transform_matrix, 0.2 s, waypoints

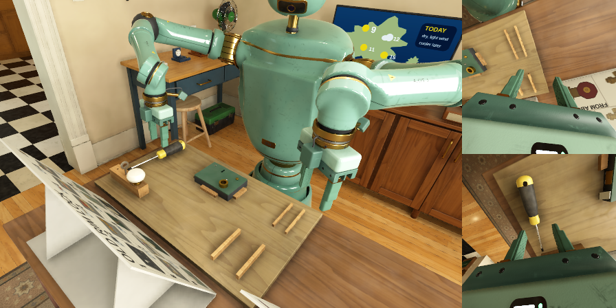R 480 -207 94, 3 0 -100, 12 99 0, 52. L 502 309 189, 1 -1 -100, 50 86 -1, 60. Base. Camera 939 426 551, -66 -50 -56, -62 78 4
right matrix: -0.992 0.122 0.027 0.480 0.122 0.992 -0.002 -0.207 -0.027 0.001 -1.000 0.094; gripper: 0.052
left matrix: -0.864 0.503 0.007 0.502 0.503 0.864 -0.011 0.309 -0.011 -0.006 -1.000 0.189; gripper: 0.060
base: 0.000 0.000 0.000

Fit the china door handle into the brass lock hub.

right matrix: -0.990 0.087 0.109 0.523 0.087 0.996 -0.003 -0.183 -0.109 0.006 -0.994 0.106; gripper: 0.059
left matrix: -0.864 0.503 0.006 0.502 0.503 0.864 -0.012 0.309 -0.011 -0.007 -1.000 0.189
